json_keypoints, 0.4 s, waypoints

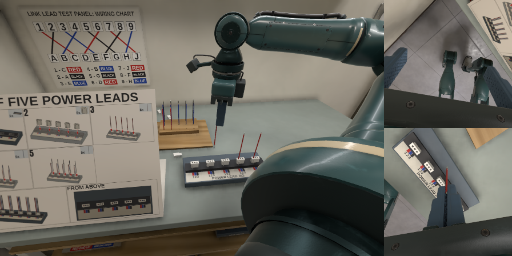R 316 -369 166, 1 0 -100, 54 -84 0, 1. L 460 233 269, 0 0 -100, 0 -100 0, 110. Base. Head -43 35. Camera 94 -60 404, 60 -55 -58, -68 -73 0
{"right": {"points": [315.3, -369.5, 286.4, 310.7, -360.2, 166.4, 322.2, -378.3, 166.4]}, "left": {"points": [460.4, 232.9, 389.3, 460.3, 167.7, 269.4, 460.2, 297.7, 269.2]}, "base": [0.0, 0.0, 0.000], "head": [-0.746, 0.613]}

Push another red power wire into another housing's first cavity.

{"right": {"points": [274.9, -364.0, 278.1, 269.8, -355.9, 158.1, 280.5, -372.8, 158.2]}, "left": {"points": [460.4, 232.9, 389.2, 460.4, 167.8, 269.2, 460.3, 297.8, 269.2]}}
